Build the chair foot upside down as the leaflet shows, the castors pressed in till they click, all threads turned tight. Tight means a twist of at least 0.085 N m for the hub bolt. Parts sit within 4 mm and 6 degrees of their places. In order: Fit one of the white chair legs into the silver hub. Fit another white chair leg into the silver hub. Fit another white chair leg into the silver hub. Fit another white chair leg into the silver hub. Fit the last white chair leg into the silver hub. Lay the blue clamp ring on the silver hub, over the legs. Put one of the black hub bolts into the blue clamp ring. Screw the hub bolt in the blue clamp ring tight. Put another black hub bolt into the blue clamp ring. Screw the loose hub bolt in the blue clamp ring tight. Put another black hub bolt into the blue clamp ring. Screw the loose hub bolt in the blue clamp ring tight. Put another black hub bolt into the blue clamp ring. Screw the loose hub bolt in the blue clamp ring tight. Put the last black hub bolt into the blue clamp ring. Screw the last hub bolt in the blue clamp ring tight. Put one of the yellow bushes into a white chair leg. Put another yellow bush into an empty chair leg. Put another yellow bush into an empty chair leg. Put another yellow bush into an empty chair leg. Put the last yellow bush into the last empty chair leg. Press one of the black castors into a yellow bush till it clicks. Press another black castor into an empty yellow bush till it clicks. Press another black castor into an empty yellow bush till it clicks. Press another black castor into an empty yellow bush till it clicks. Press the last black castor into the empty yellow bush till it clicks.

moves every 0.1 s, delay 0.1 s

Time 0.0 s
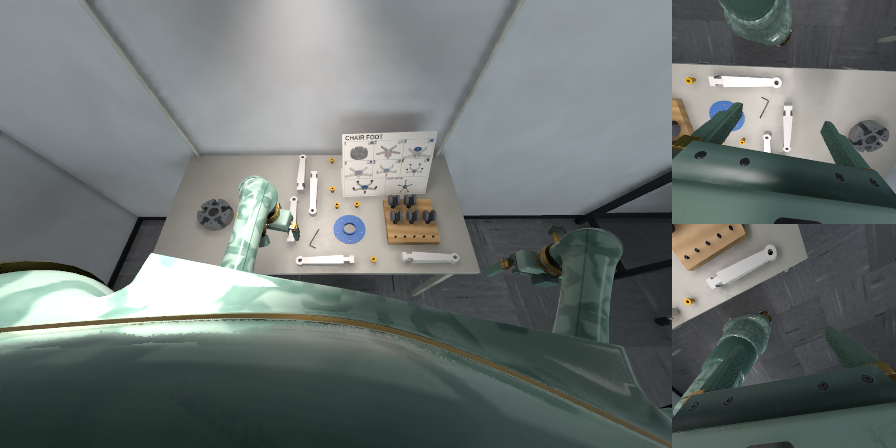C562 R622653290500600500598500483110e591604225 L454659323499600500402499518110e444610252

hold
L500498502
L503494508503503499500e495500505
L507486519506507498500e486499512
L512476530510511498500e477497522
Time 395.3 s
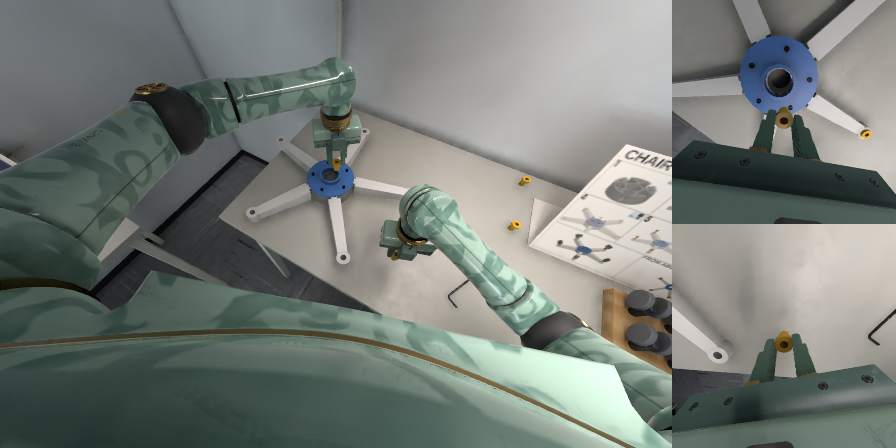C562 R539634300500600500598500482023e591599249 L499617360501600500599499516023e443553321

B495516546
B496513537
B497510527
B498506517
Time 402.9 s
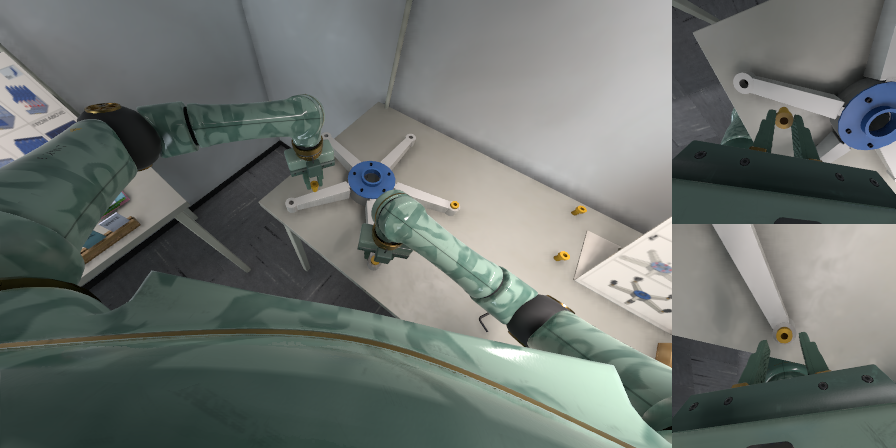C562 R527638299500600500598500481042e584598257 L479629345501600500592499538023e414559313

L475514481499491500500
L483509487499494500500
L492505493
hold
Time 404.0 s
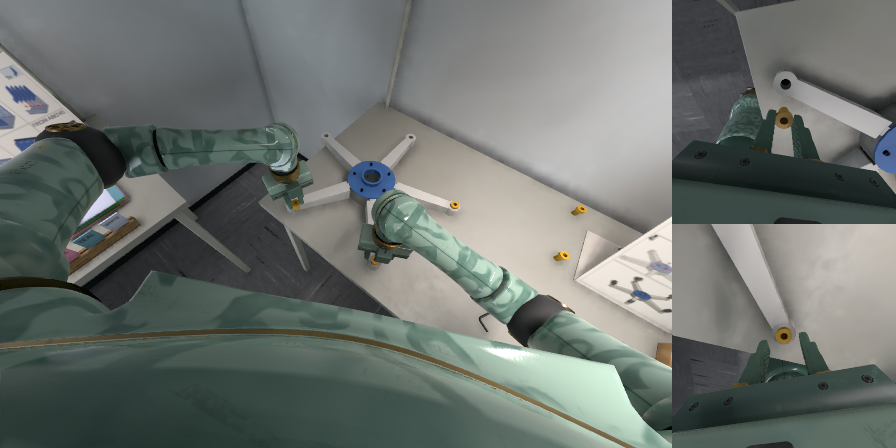C562 R527638299500600500598500481042e584598257 L469635338500600500587500549023e406560309

L487505515511500506500
L490504512509500505500
L493504508506500503500
L497504505504500502500
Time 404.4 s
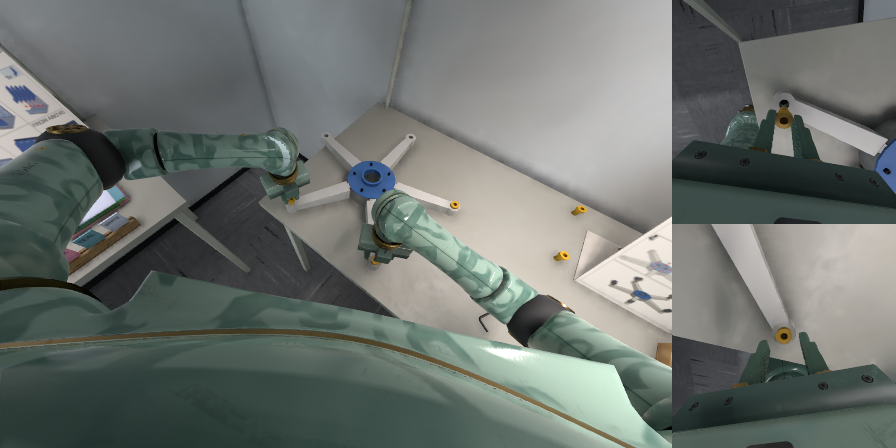C562 R527638299500600500598500481042e584598257 L465637343492599515587500549023e406561308

L499503502
hold
hold
hold
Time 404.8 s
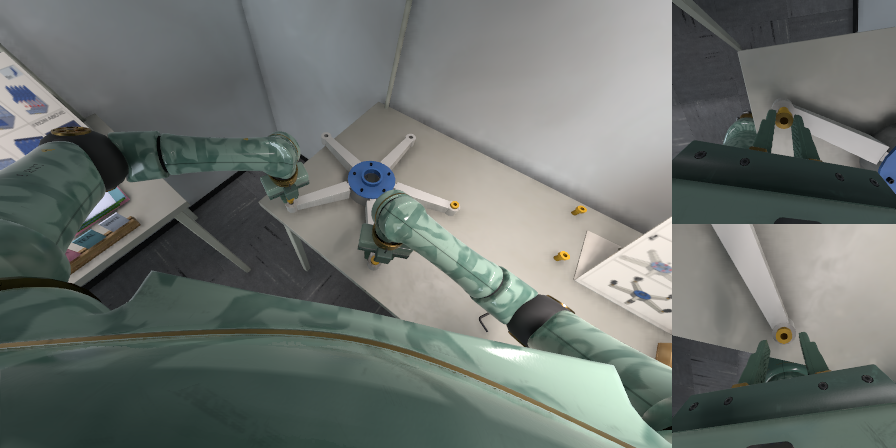C562 R527638299500600500598500481042e584598257 L464638344490598517587500549023e406561308

hold
L499499500
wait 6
L500502499
L500504499
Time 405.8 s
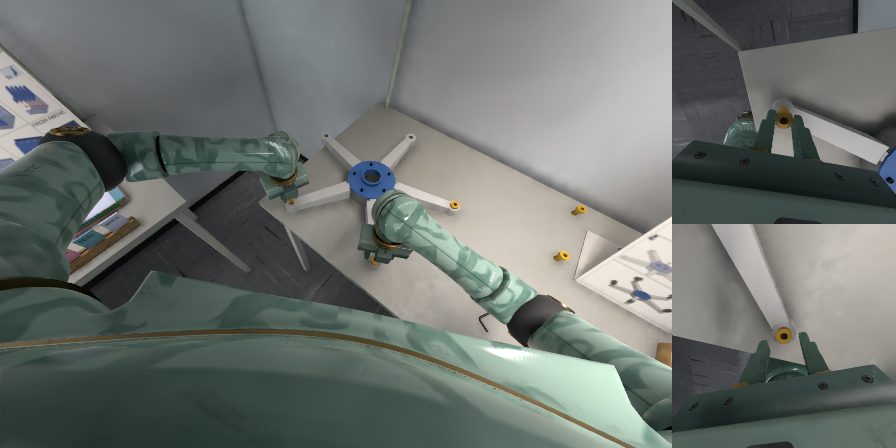C562 R527638299500600500598500481042e584598257 L464638344490598517587500549023e406561308

L501504498
L501502498
L501501498
L501501498499500499500
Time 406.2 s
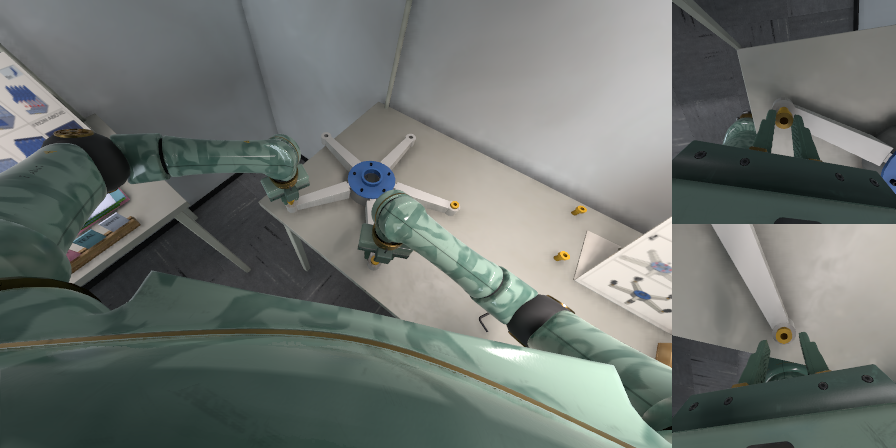C562 R527638299500600500598500481042e584598257 L464639344490598517587500549023e406562308

L500501499495500497500
L499500500491500495500
L498501502489500494500
L499501502489500494500
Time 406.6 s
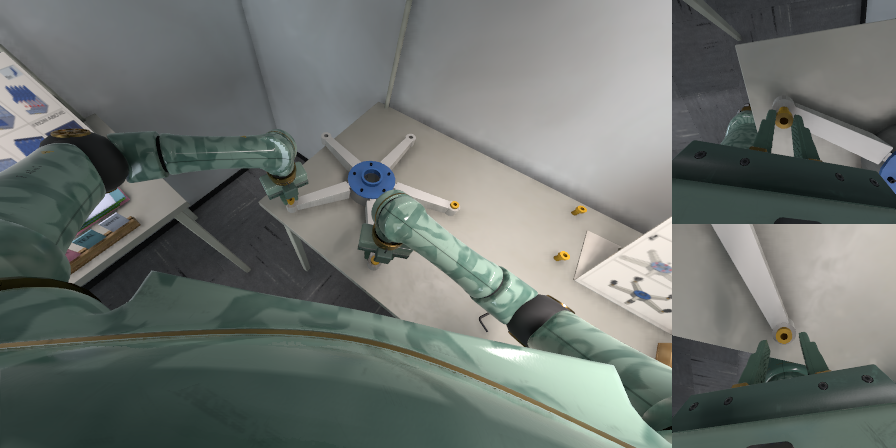C562 R527638299500600500598500481042e584598257 L464640344497600506587500548023e406562308

L499501502493500496500
L499501501
hold
hold
